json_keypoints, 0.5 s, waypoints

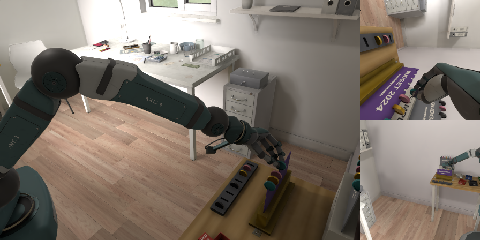R 708 -333 180, 24 -68 -69, 95 30 3, 1, tips 15 39 124, 20 54 125, 4 56 125. Base. Camera 193 -616 659, 48 70 -52, 80 -59 -5
{"arm": {"points": [679.4, -251.1, 263.0, 697.9, -336.4, 180.0, 717.8, -330.1, 180.6], "thumb": [14.6, 38.7, 124.0], "index": [20.4, 53.8, 125.5], "middle": [3.8, 55.5, 125.3]}, "base": [0.0, 0.0, 0.000]}

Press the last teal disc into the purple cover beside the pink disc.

{"arm": {"points": [679.4, -251.1, 258.5, 698.6, -337.3, 176.6, 717.7, -331.2, 177.2], "thumb": [17.7, 51.7, 119.5], "index": [19.9, 44.4, 121.7], "middle": [4.4, 51.1, 123.5]}}
